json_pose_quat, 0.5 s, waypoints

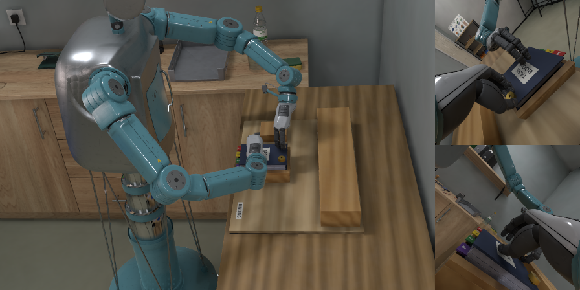R 421 -6 940, 0 71 -70, 0 70 71, 18, tips 15 32 124, 24 64 126, 6 65 125. L 507 41 933, 0 -1 -100, 12 99 -1, 13, tips 17 -31 124, 24 -59 125, 6 -60 124. Base. Camera 599 -1634 2138, -15 80 -58, 99 11 -10
{"right": {"position": [0.421, -0.006, 0.940], "rotation": [0.001, 0.002, -0.922, -0.386], "gripper": 0.018, "thumb": [0.015, 0.032, 0.124], "index": [0.024, 0.064, 0.126], "middle": [0.006, 0.065, 0.125]}, "left": {"position": [0.507, 0.041, 0.933], "rotation": [0.001, -0.062, -0.998, 0.003], "gripper": 0.013, "thumb": [0.017, -0.031, 0.124], "index": [0.024, -0.059, 0.125], "middle": [0.006, -0.060, 0.124]}, "base": [0.000, 0.000, 0.000]}

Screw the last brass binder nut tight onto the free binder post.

{"right": {"position": [0.421, -0.007, 0.933], "rotation": [0.001, 0.001, -0.924, -0.383], "gripper": 0.041, "thumb": [0.014, 0.009, 0.126]}, "left": {"position": [0.508, 0.041, 0.934], "rotation": [0.001, -0.121, -0.993, 0.003], "gripper": 0.000, "thumb": [0.016, -0.048, 0.118], "index": [0.022, -0.050, 0.122], "middle": [0.005, -0.052, 0.122]}}
